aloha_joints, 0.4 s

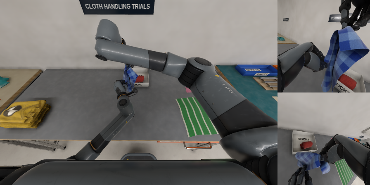R joints 83 17 -64 83 49 -115 112, 604 60 1127, -1 0 -100, 75 -67 0, 0, tips 15 38 124, 24 51 125, 6 52 126, -13 48 121. L joints 2 15 -39 104 -63 -60 131, 581 97 992, 83 -25 -49, -46 -81 -37, 0, tips 16 -39 124, 24 -49 124, 6 -46 124, -13 -47 121. Torso joints 713. Base. Head 0 52. Camera 125 0 1461, 62 0 -79, 0 -100 0
[0.028, 0.257, -0.688, 1.818, -1.097, -1.053, 2.284, 0.00, 0.016, -0.039, 0.124, 0.024, -0.049, 0.124, 0.006, -0.046, 0.124, -0.013, -0.047, 0.121, 1.454, 0.298, -1.117, 1.447, 0.847, -2.010, 1.948, 0.00, 0.015, 0.038, 0.124, 0.024, 0.051, 0.125, 0.006, 0.052, 0.126, -0.013, 0.048, 0.121, 0.713, 0.000, 0.000, 0.000, -0.002, 0.908]

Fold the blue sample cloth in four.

[0.024, 0.265, -0.686, 1.832, -1.081, -1.050, 2.261, 0.00, 0.022, -0.076, 0.103, 0.022, -0.026, 0.113, 0.006, -0.037, 0.118, -0.013, -0.047, 0.121, 1.460, 0.332, -1.136, 1.486, 0.868, -1.985, 1.937, 0.00, 0.022, 0.078, 0.104, 0.022, 0.029, 0.114, 0.006, 0.036, 0.118, -0.013, 0.048, 0.121, 0.713, 0.000, 0.000, 0.000, 0.000, 0.908]
